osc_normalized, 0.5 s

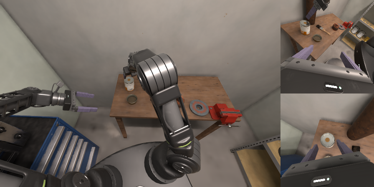R 661 -146 199, 49 5 -87, 9 -100 0, 75. L 461 129 247, 0 -81 -59, -98 -13 17, 110. Camera 43 -23 794, 57 -19 -80, -32 -95 0

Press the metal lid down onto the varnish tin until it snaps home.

[-0.185, -0.011, 0.061, 0.001, -0.006, 0.002, -1.00, 0.002, 0.001, 0.000, 0.000, 0.000, 0.001, -1.00]
